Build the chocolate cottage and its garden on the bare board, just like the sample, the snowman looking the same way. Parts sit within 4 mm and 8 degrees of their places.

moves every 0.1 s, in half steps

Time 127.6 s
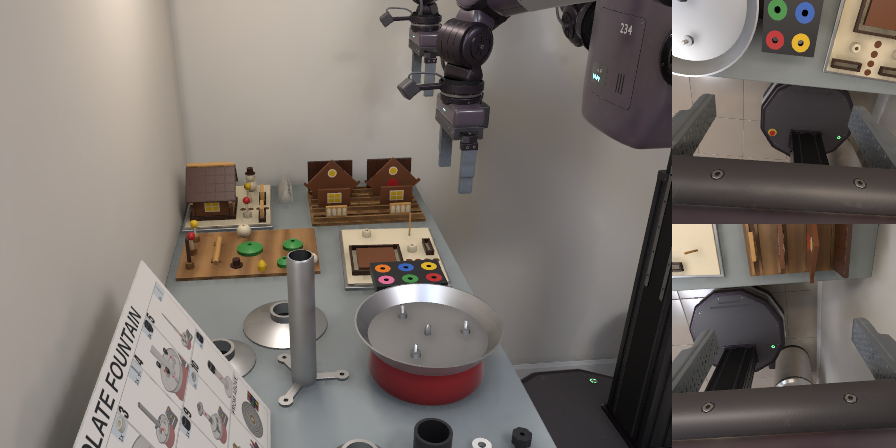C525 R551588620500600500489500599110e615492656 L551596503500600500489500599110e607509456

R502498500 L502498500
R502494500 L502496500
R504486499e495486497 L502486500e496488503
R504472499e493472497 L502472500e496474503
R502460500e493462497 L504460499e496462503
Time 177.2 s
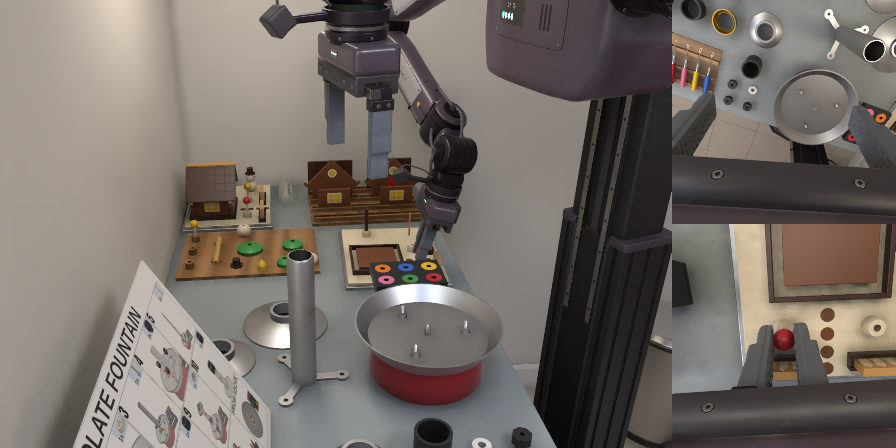C525 R543650537474597500490497599016e527548606 L508559425500600500464500593110e573471394

hold
hold
hold
hold
R504492499
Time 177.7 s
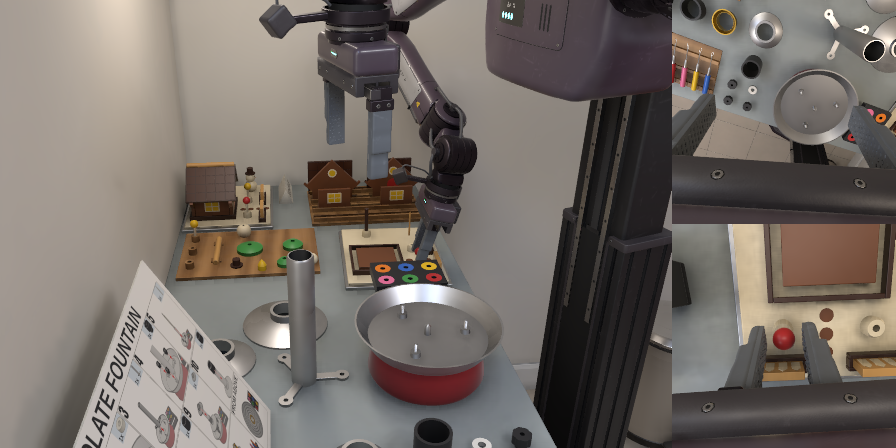C525 R543650537475597500490497599029e528548606 L508559425500600500464500593110e573471394

R504480499
R500468502
R498458502
R481460506498500500505
R456470513
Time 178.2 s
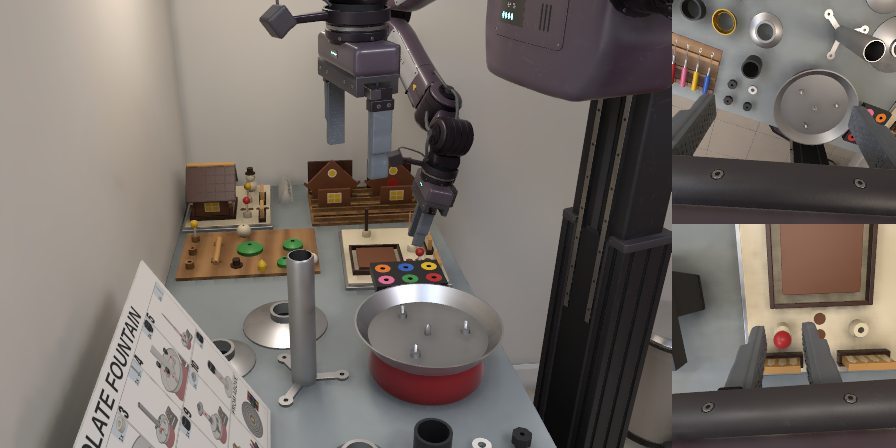C525 R539641538475597499490498600029e529543610 L508559425500600500464500593110e573471394

R430478525
R405482534
R390486541
R386488540 L502500500
R385488538
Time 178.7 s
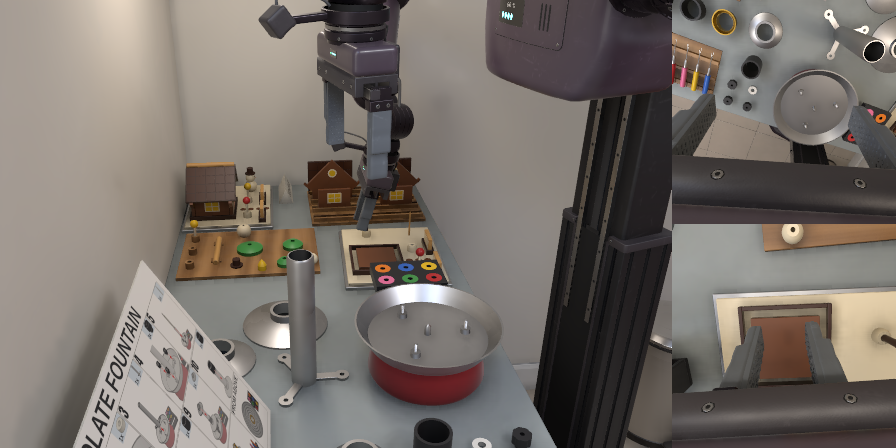C525 R510637547474597499490498600034e531531616 L507559425500600500464500593110e573471394

R387490538e483476497
R385490538
R385492536498500502500
R387496536
R385496536
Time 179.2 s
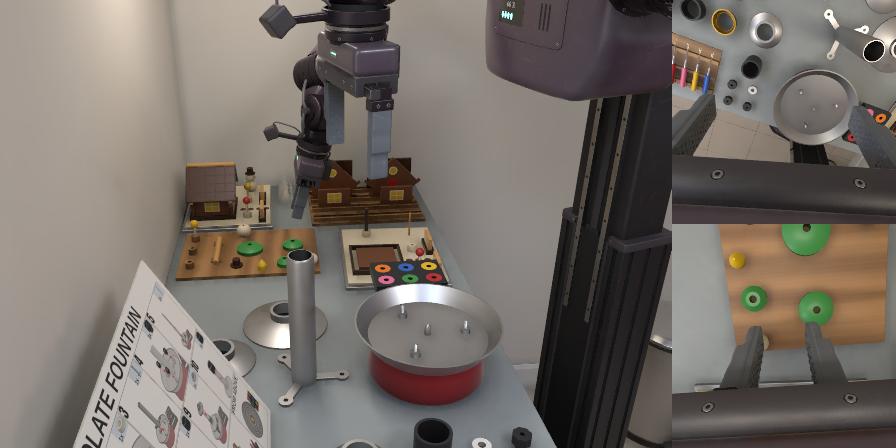C525 R478636557474597498490499600034e527528616 L508559425500600500464500593110e573471394

R385496536500500500500
R385496538
R385498536498500500500
R385502536
R389504535
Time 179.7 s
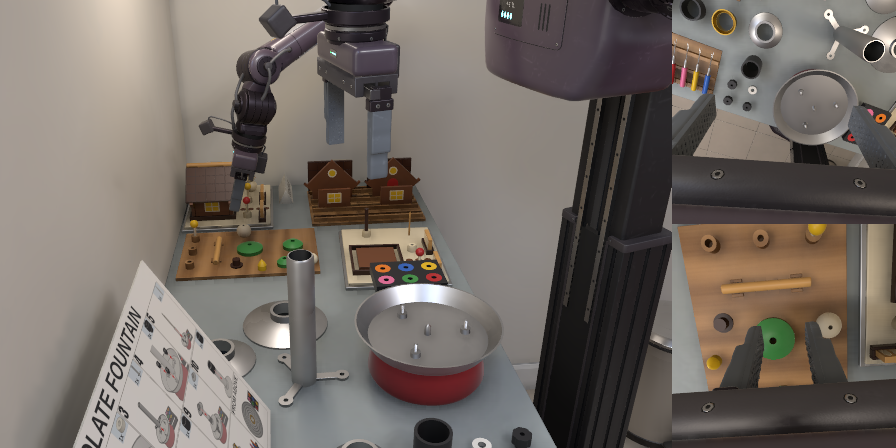C525 R445636567475597497490500600034e520534608 L507559425500600500464500593110e574471394

R397506534
R410508531
R428512525
R451514518
R473514510
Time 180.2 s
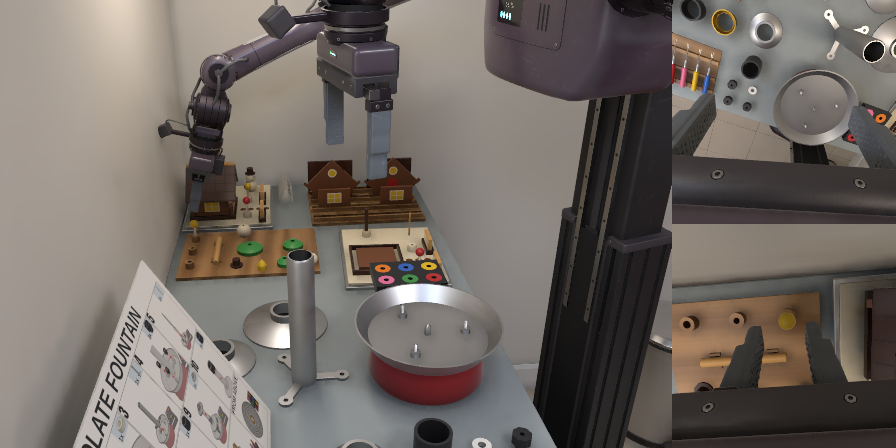C525 R424640573475597497490500600034e509540592 L507559425500600500464500593110e574471393

R491508504
R498502502
hold
hold
hold
